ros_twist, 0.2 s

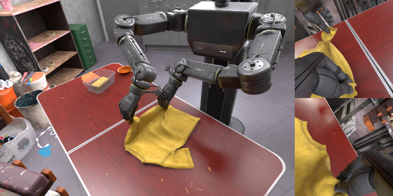R 599 -153 86, -1 -22 -98, 100 -6 0, 0, tips 13 32 105, 18 43 106, 7 43 106, -10 38 102, -23 40 92. L 410 -122 45, -2 -30 -95, -100 9 0, 0, tips 13 -33 105, 18 -44 106, 2 -42 106, -11 -38 102, -23 -40 92. Base. Camera 987 291 619, -60 -52 -60, -59 80 -10

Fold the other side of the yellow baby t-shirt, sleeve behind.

right_twist: {linear: {x: 0.000, y: 0.095, z: 0.008}, angular: {x: -0.21, y: -0.01, z: 0.23}}
right_gripper: {position: 0.000}
right_thumb: {thumb_x: 0.000, thumb_y: 0.000, thumb_z: 0.000}
right_index: {index_x: 0.000, index_y: 0.000, index_z: 0.000}
right_middle: {middle_x: 0.000, middle_y: 0.000, middle_z: 0.000}
right_ring: {ring_x: 0.000, ring_y: 0.000, ring_z: 0.000}
right_little: {little_x: 0.000, little_y: 0.000, little_z: 0.000}
left_twist: {linear: {x: -0.003, y: 0.035, z: 0.007}, angular: {x: -0.30, y: 0.04, z: 0.10}}
left_gripper: {position: 0.000}
left_thumb: {thumb_x: 0.000, thumb_y: 0.000, thumb_z: 0.000}
left_index: {index_x: 0.000, index_y: 0.000, index_z: 0.000}
left_middle: {middle_x: 0.000, middle_y: 0.000, middle_z: 0.000}
left_ring: {ring_x: 0.000, ring_y: 0.000, ring_z: 0.000}
left_little: {little_x: 0.000, little_y: 0.000, little_z: 0.000}
cmd_vel: {linear: {x: 0.000, y: 0.000}, angular: {z: 0.00}}
